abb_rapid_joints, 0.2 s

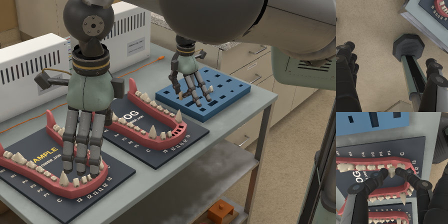R joints 60 72 -94 118 -64 -23 -16, 355 -358 138, 1 -1 -100, -84 54 -2, 11, tips 0 -16 145, 23 99 133, 0 13 147, -23 95 136. L joints 133 60 -129 126 -78 17 -119, 425 317 403, 0 0 -100, 0 -100 0, 126, tips 0 76 145, 23 -74 147, 0 -74 147, -23 -74 147. Torso joints 902. Base. Camera 203 929 882, 13 -83 -54, -98 -18 5
T_ROB_R: MoveAbsJ [60.3,72.1,-94.0,117.7,-64.2,-23.5,-16.4], vmax, fine, tool0;
T_ROB_R: g_MoveTo 11.3;
T_ROB_R: Set_thumb [0.0,-15.7,145.3];
T_ROB_R: Set_index [23.0,98.7,132.7];
T_ROB_R: Set_middle [0.0,13.2,147.0];
T_ROB_R: Set_ring [-23.0,95.1,135.5];
T_ROB_L: MoveAbsJ [133.1,59.6,-128.5,125.6,-78.1,16.5,-119.3], vmax, fine, tool0;
T_ROB_L: g_MoveTo 126.1;
T_ROB_L: Set_thumb [0.0,75.7,144.9];
T_ROB_L: Set_index [23.0,-74.0,146.6];
T_ROB_L: Set_middle [0.0,-74.0,146.6];
T_ROB_L: Set_ring [-23.0,-74.0,146.6];
Set_torso [902.3];
Set_base [0.0,0.0,0.0];

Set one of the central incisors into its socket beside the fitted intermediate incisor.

T_ROB_R: MoveAbsJ [61.4,64.7,-95.6,119.5,-67.4,-27.1,-6.3], vmax, fine, tool0;
T_ROB_R: g_MoveTo 0.0;
T_ROB_R: Set_thumb [0.0,-13.8,144.4];
T_ROB_R: Set_index [23.0,98.8,132.9];
T_ROB_R: Set_middle [0.0,8.6,145.6];
T_ROB_R: Set_ring [-23.0,98.4,132.7];
T_ROB_L: MoveAbsJ [133.1,59.6,-128.5,125.6,-78.2,16.6,-119.4], vmax, fine, tool0;
Set_base [-0.1,-0.1,0.0];
